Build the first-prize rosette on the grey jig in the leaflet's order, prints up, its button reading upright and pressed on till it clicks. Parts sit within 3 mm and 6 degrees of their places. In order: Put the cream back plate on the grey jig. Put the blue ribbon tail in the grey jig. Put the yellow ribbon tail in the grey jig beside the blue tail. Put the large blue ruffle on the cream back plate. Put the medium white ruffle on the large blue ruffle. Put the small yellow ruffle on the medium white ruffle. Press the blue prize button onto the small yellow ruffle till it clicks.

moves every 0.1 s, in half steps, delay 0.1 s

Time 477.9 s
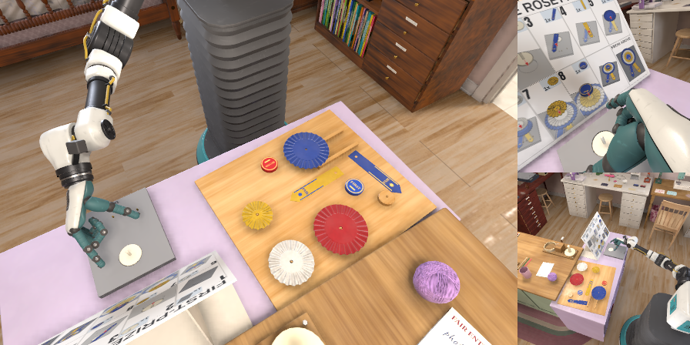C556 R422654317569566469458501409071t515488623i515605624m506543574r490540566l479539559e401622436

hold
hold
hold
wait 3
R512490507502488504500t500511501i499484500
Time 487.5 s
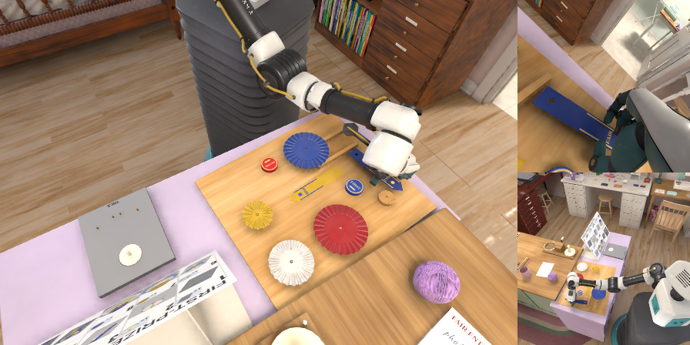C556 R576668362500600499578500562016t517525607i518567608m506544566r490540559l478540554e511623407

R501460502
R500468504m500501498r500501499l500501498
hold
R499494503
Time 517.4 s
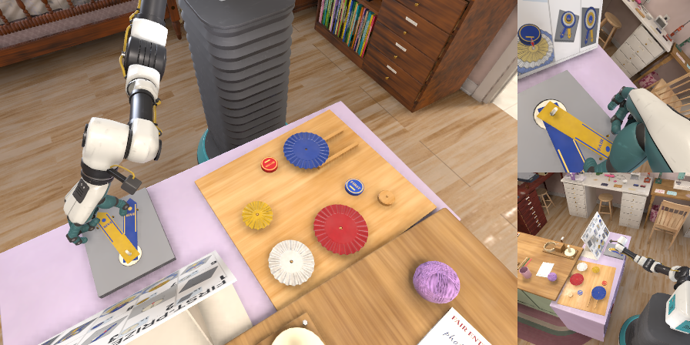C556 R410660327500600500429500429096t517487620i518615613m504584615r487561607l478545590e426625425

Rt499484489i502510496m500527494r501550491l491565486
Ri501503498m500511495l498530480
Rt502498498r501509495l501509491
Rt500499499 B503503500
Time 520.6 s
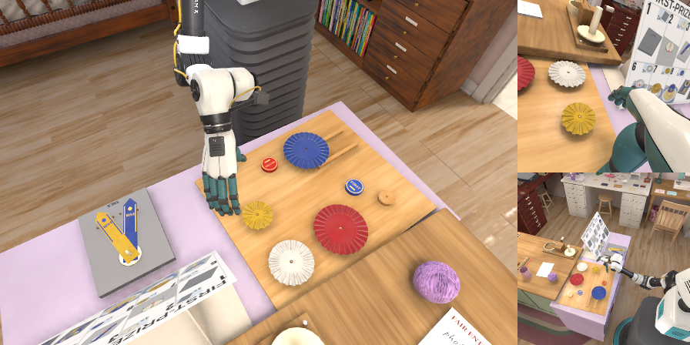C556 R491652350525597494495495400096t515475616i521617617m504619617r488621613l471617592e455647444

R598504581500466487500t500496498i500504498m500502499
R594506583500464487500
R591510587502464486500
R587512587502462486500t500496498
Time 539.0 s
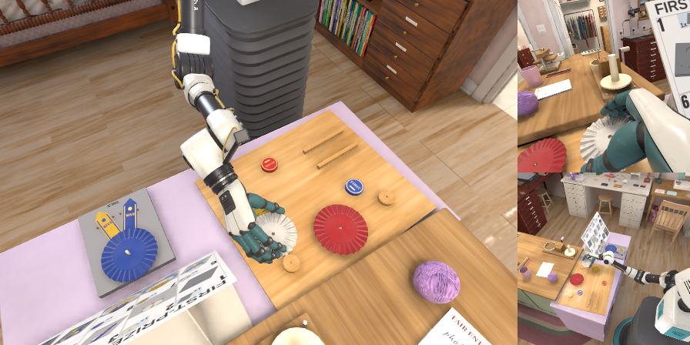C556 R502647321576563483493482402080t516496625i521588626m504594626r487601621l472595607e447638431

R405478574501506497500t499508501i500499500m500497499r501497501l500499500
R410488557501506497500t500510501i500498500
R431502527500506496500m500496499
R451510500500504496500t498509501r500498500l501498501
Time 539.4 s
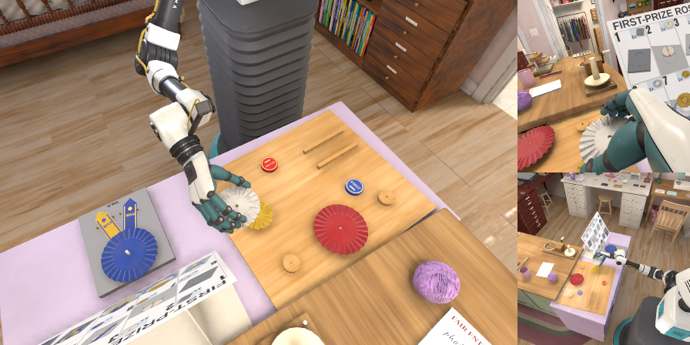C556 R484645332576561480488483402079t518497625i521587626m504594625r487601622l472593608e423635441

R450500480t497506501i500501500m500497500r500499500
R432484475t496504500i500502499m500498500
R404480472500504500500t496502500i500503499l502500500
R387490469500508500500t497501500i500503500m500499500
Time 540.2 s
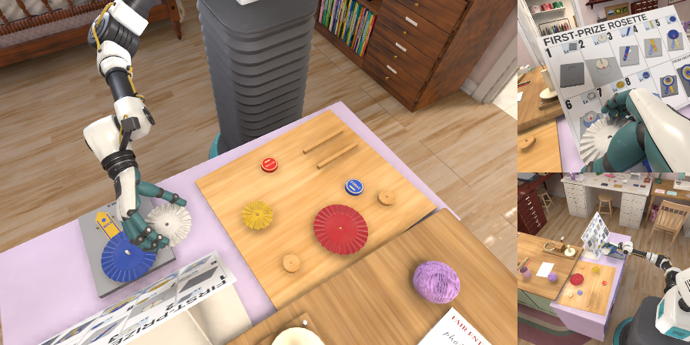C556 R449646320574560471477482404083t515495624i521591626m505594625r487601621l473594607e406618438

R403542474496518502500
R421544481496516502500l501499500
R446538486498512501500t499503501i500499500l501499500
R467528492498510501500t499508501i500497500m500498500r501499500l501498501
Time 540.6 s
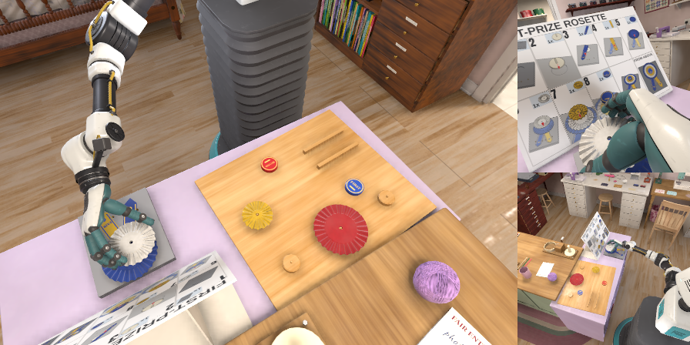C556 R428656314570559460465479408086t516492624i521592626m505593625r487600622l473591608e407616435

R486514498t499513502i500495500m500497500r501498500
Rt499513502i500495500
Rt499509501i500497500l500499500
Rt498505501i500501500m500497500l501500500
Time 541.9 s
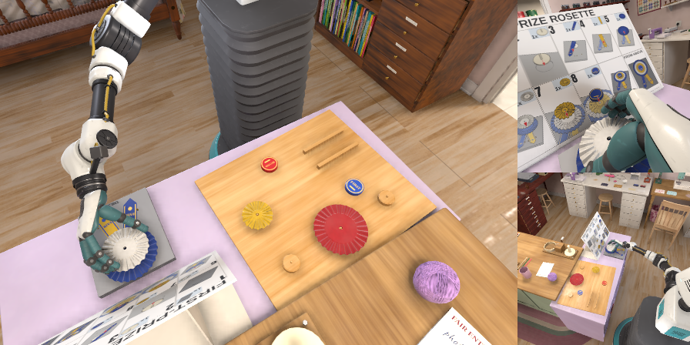C556 R426659313569559458463479409084t515493624i521591626m504593625r488599621l472590609e408617434

R504494503t500509501i500497500m500498500
R504494500502500499500t500512502i500495500m500497500r500497501
R506496499r500498500
R504496500t498507501i500499500m500497500r500499500
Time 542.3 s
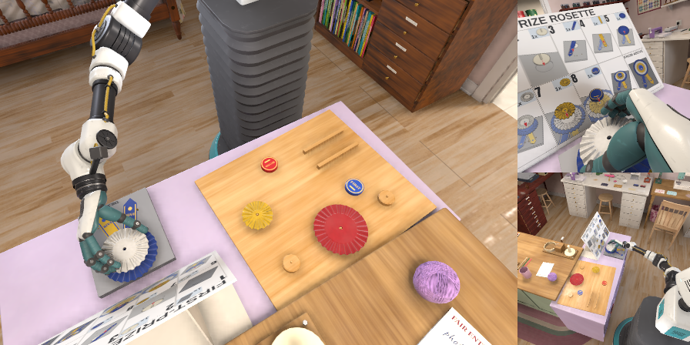C556 R426659313569559459463480409080t516496625i521587626m504594625r488600622l472590609e409617433

Rt498504500i500502500m500497500
Rt498503500i500503500m500498500l501499501
Rt498502500
R502494504499500498500t498501500i500502500
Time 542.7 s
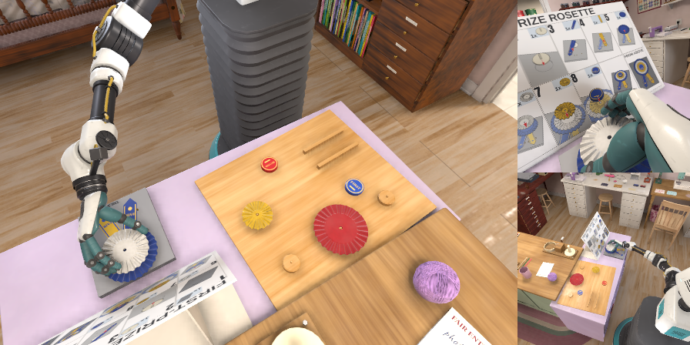C556 R426659312569559459463480409081t516495624i521589626m504593626r487600621l472591609e409617433

R503496505496500497500i500502500m500499500r500499500l501499500
R502498508495500494500l501500500
R502500508496500495500t500502501
R503500505r500499500
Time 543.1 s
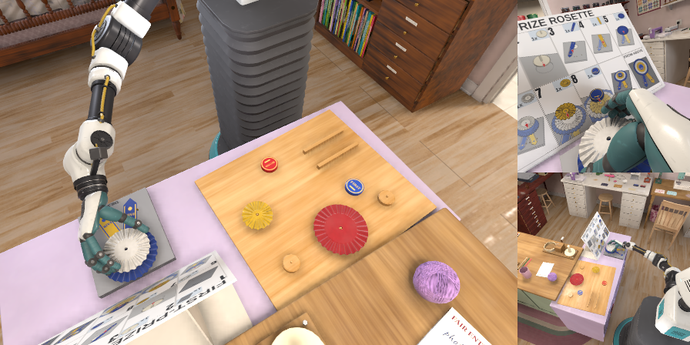C556 R426659313571556457463479410084t515493624i521591626m504593626r488599621l472590609e409617433

R504504503
R504506503
Rt499506501i500498500m500499500
Rt499507501m500498500r500498501
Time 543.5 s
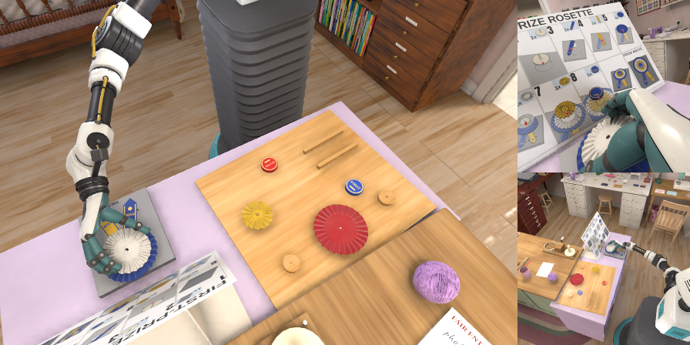C556 R426661313571556457463478410083t516495625i521591626m505593626r487599621l473590609e410617433

R502496504t499507501i500498500
Rt499504501r500498500
Rt499502500r501499500
Rt499501500i500501500
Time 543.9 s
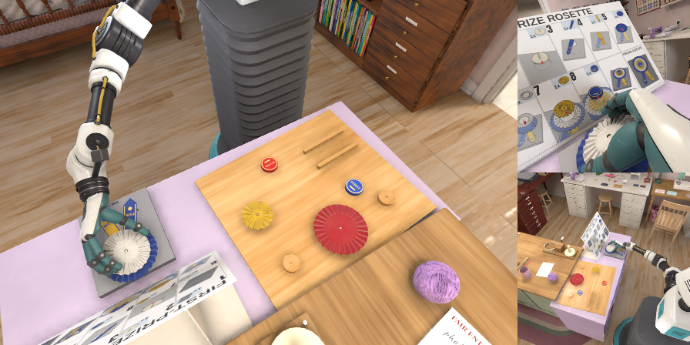C556 R426661313571556457463479410079t516497625i521589626m505592626r487600621l473590609e410617433

R504498503t499500500m499500500
Ri500502500
hold
hold
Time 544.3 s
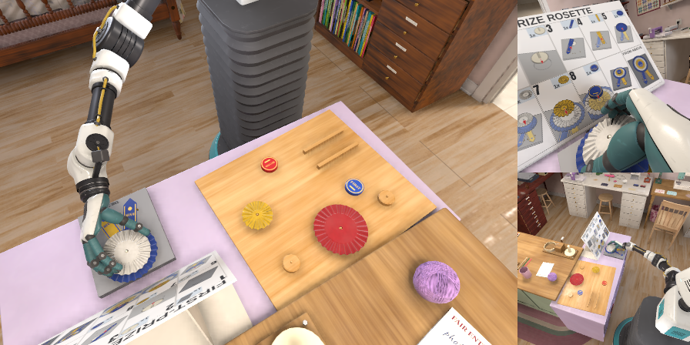C556 R426662313571556457463479410081t515495625i521591626m504592626r487601621l473591609e410617433

Rt500500499
Rt500497499i500505500m500505500r500502500l499505498
Rt500492497i500513498m500513499r500506499l499511495
Rt500489496i500518496m500515498r500507498l500514493
Rt500491497m500514498r500508498l500512494
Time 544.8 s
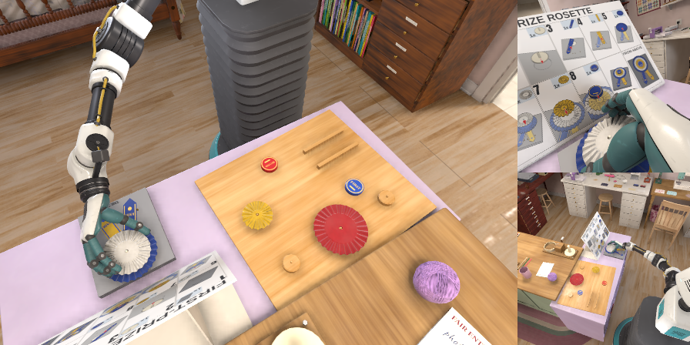C556 R426662313571556457463478410089t515493624i521596625m504597626r487603621l472594608e410617433

hold
Rm500504499l500503498
R504486503l499504498
R503478505
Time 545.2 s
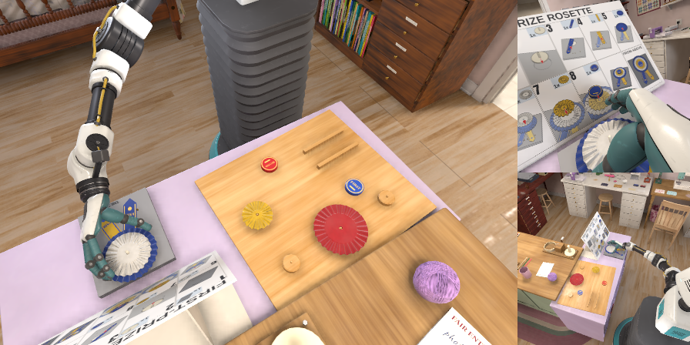C556 R426662313571556457463479410096t515484621i521609622m504611623r487611619l473605602e410617433

R498466514
R494460525
R493454532
R498454532
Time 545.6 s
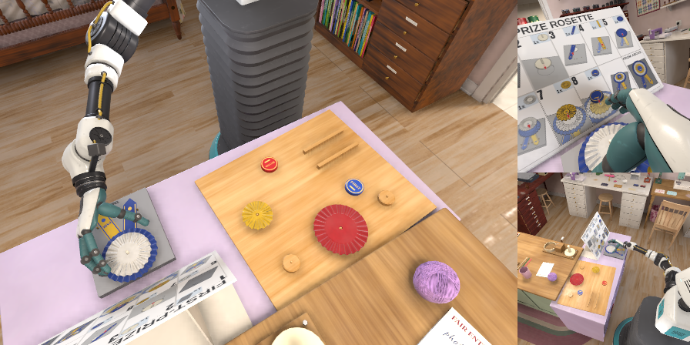C556 R425657315571556457463478410096t515484621i521610622m504611623r487611619l472607601e405615436

R502466521
hold
hold
hold
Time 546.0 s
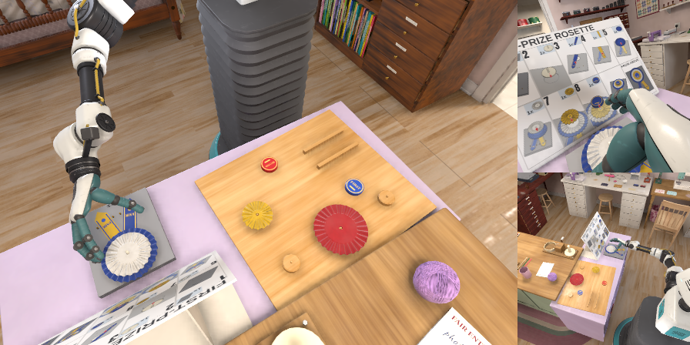C556 R424651319571556457463478410096t515484621i521610622m504611623r487611619l472607601e398608439

hold
R506494504
Rl500503498
Rr500499501
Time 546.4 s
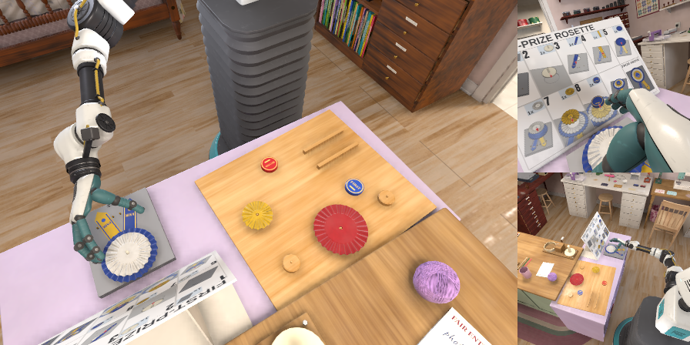C556 R424651319571556457463478410096t515484621i521610622m504611623r487611619l472607601e398608439

Rt500501501i501499502m501498501r500478502l500494503
Rt500503501i502497502m502497501r501445489l502465507
Rt500504502i502496502m502496502r503433459l506436488
Rr503453449l507440459
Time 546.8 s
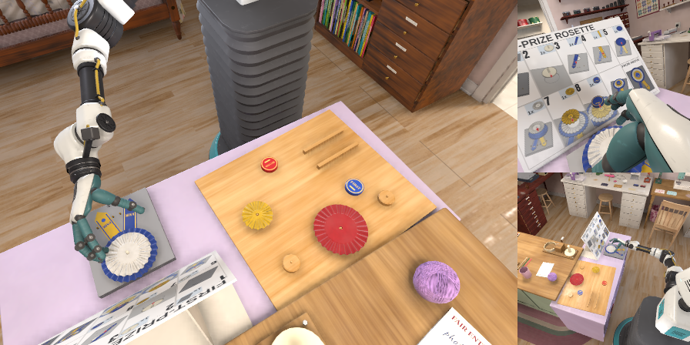C556 R425651319571556457463478410096t515486622i523607623m506608624r488557608l474572606e398608439

Rr502483462l504467457
Rl501494472
Rr500500497l500501491
R509492505t500501500i500497501r500500496l501500496
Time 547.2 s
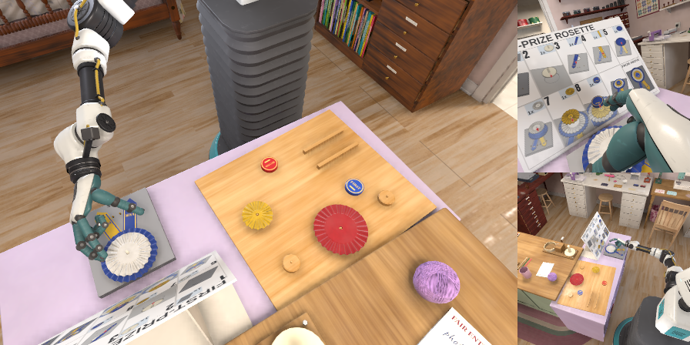C556 R425651319571556457463478410096t515487623i523606624m506607625r490540570l478539562e398608439

R532484511503492501500t500506502i500495502m500497501l501500497
R561474519505484502500t500503501i500498501m500497500
R590470525505480502500m500497500
R609474531506478504500
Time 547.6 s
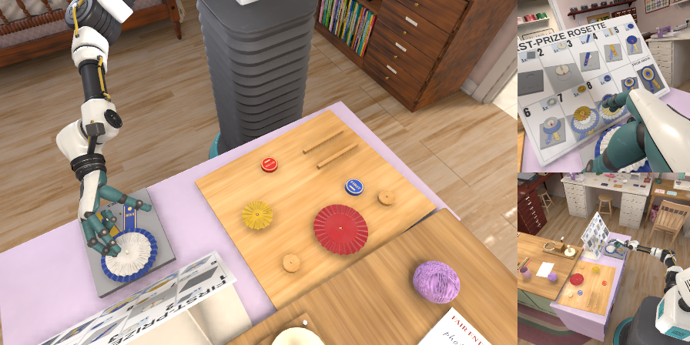C556 R432648321574557464469480407096t515491624i523603625m506604626r490540567l479539559e397607440

R620482535506478504500
R622490536506478504500
R620498535505478502500
R618506536505478502500
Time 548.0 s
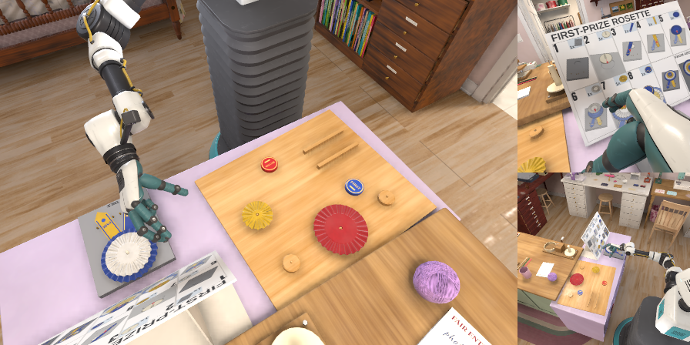C556 R458646329577560480486485402096t515490624i523603625m506603625r490540567l479539559e402616441

R617514534506478504500
R614522533506478504500
R604526529506478504500
R591530527506478504500
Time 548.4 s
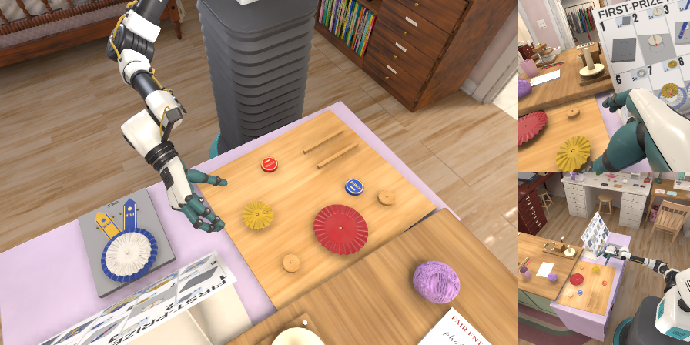C556 R481651336578563494501489401096t515490624i523603625m506603625r490540567l479539559e416630440

R571528521504482503500
R548524516504488503500
R525514510501494502500
R509502505
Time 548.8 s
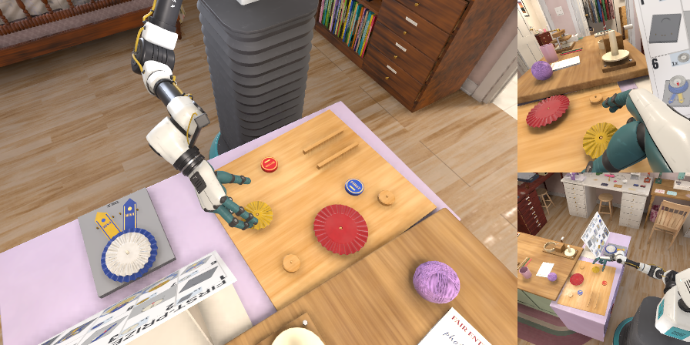C556 R491656339577564503511491401096t515490624i523603625m506603625r490540567l479539559e425635439

hold
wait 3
R498498501
hold
hold
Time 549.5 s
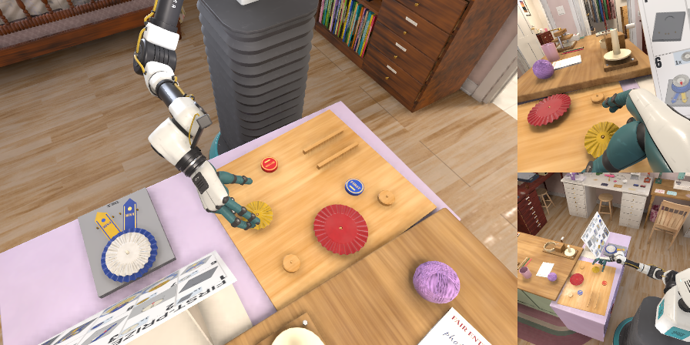C556 R491657339577564503511491401096t515490624i523603625m506603625r490540567l479539559e426635439

hold
R507500496
R517504489
R522514485
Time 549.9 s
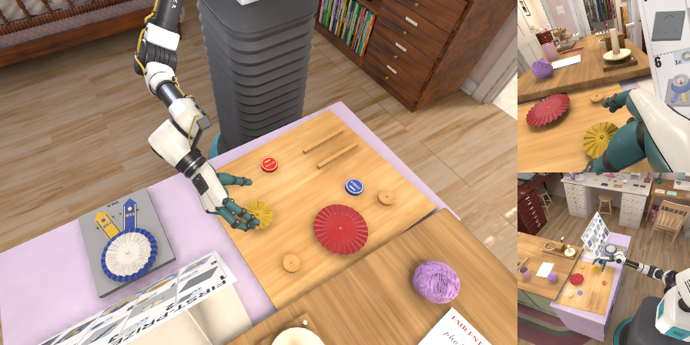C556 R492658338577564503511491401096t515490624i523603625m506603625r490540567l479539559e429636438

R522520485
R513524491
R506524499
R501520502500500500500
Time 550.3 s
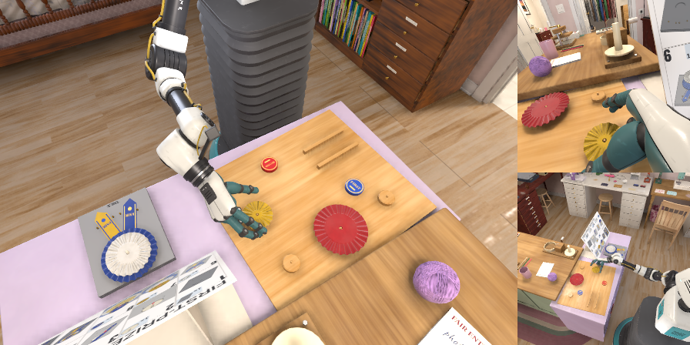C556 R495663335577564503511491401096t515490624i523603625m506603625r490540567l479539559e434638436

R499514503
R501506502
hold
hold
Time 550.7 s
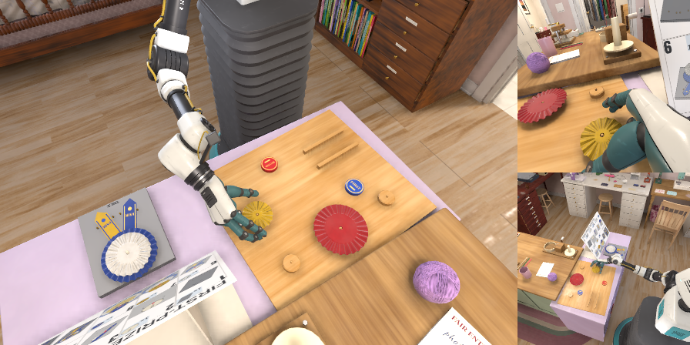C556 R495665335577564503511491401096t515490624i523603625m506603625r490540567l479539559e435638436

hold
Rt500512500i500488500m500488500
Ri500487500
Rt500512500i500489500m500488500
Rt500503500i500501500m500499500
Rt500506501i500497501m500495500r500501498
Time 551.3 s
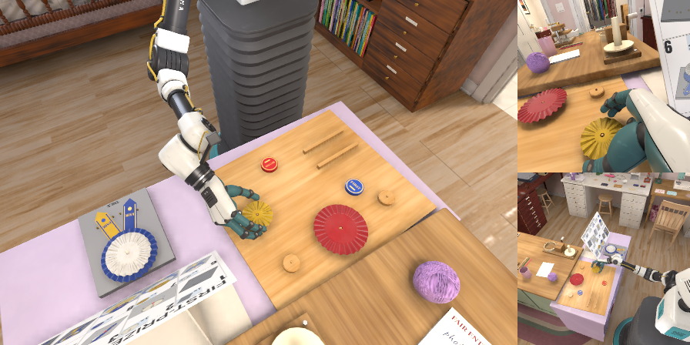C556 R495665335577564503511491401073t515503624i523590625m506591625r490540567l479539559e435638436

Rt500510500i500494500m500494499r500500497l500500497
R499492503r500500497
R499486503r500500497
R499478503i500498500m500493500r500500497l501501498
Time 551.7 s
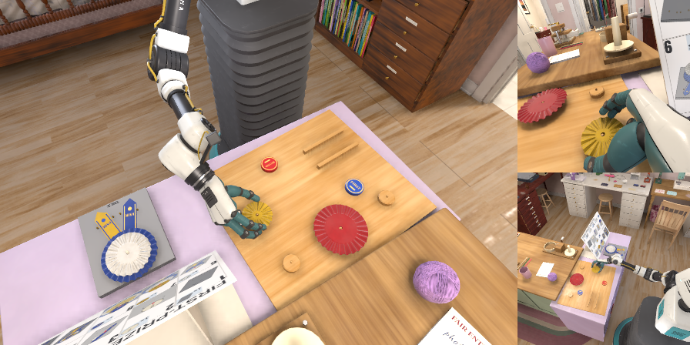C556 R495665335577564503511491401067t516506625i523586626m506590625r490540564l479539557e435638437

R501474502r500500497l501501498
R502468504t499508500i500498500m500491500r500500497l501501498
R501462502i500498500r500500497l500500498
R501460502
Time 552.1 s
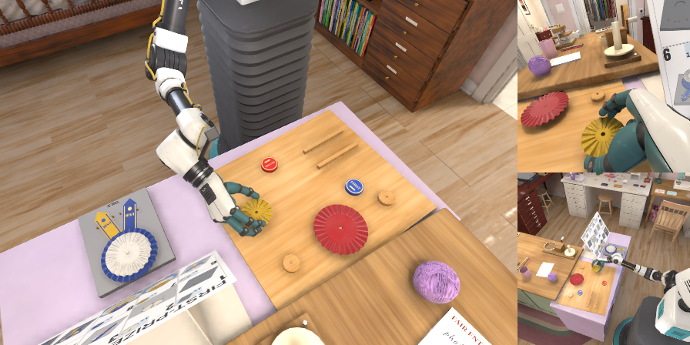C556 R495660335577564503511491401065t516506624i523583626m506590625r490540560l479540554e433637436

R501462502r500501497l500500498
R502470504
R502482504
Rr499501499l500501499
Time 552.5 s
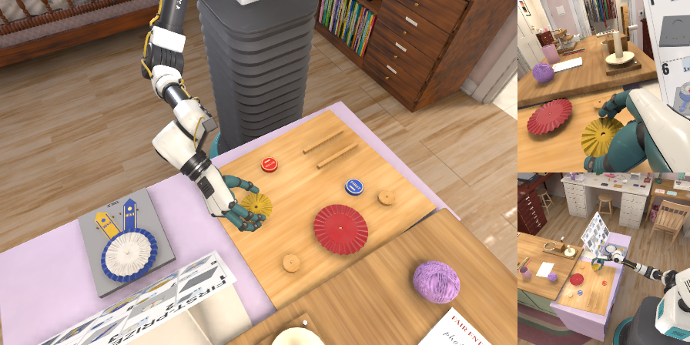C556 R495654335577564503511491401065t515506624i523582626m506590625r490541557l479540552e432636435

hold
hold
R471486494500506500500r500502499l500501499
R437474484500514500500
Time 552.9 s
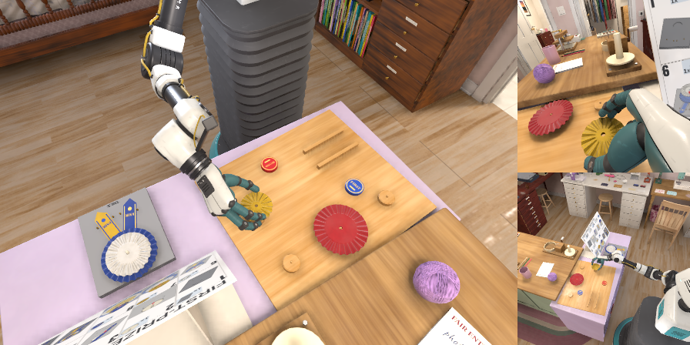C556 R494653335577564502510492401065t515506624i523582626m506590625r490542557l478542551e430635435

R404470476500520500500
R388476472500520500500
R379484468500520500500
R377490467500520500500
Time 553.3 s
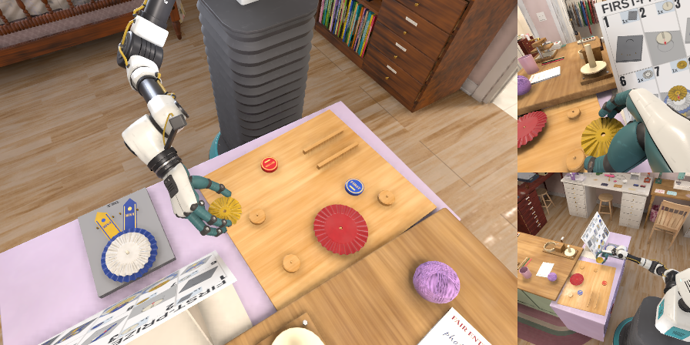C556 R472649328576564492496492400065t515506624i523582626m506590625r490543556l478542551e415625435

R379500468498520501500
R379506468499520503500
R377516467501520502500
R381522467500520500500
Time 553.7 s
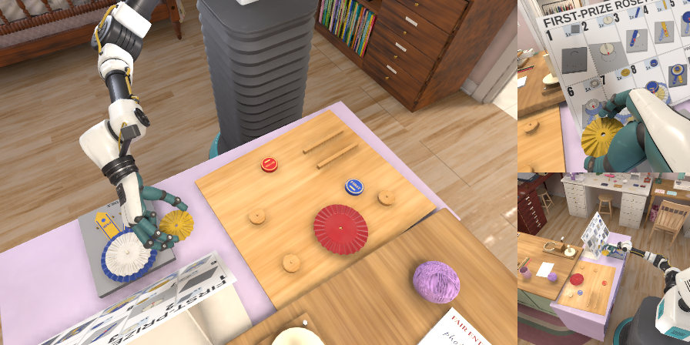C556 R447651321574565481483492402065t515506624i523582626m506590625r490543556l478542551e407616434

R392530471498520501500
R406532477498518501500
R432532484501516502500
R453526490501512502500
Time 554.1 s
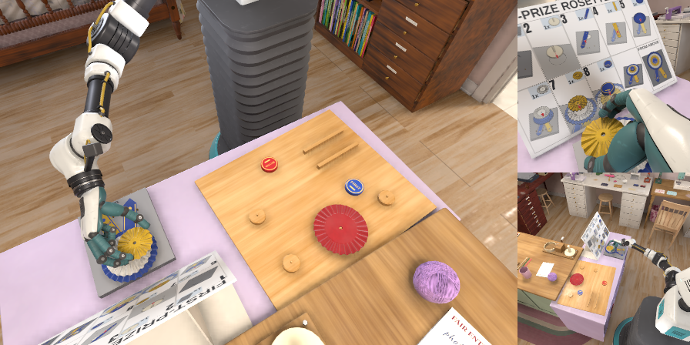C556 R428657315572564473472491404065t515506624i523582626m506590625r490543556l478542551e408615432

R478512495
R494502501500504500500
R502496504500502500500
hold
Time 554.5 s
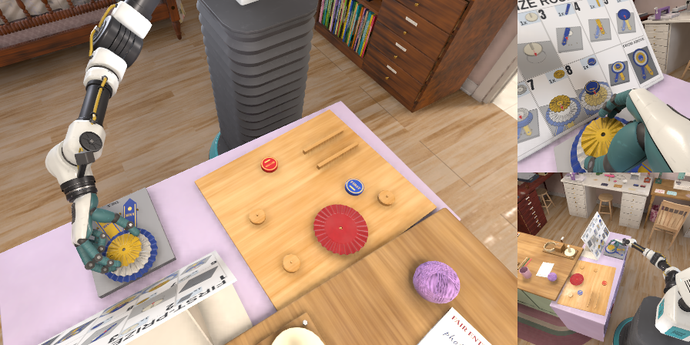C556 R424660313570565470468491406065t515506624i523582626m506590625r490543556l478542551e411615430

hold
R504496503
R505496502499500503500
hold
hold
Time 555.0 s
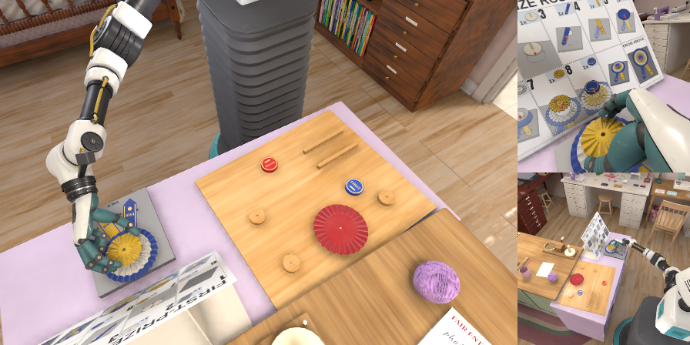C556 R424660313570565470468491406065t515506624i523582626m506590625r490543556l478542551e411615430

hold
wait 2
R504494505
hold
hold
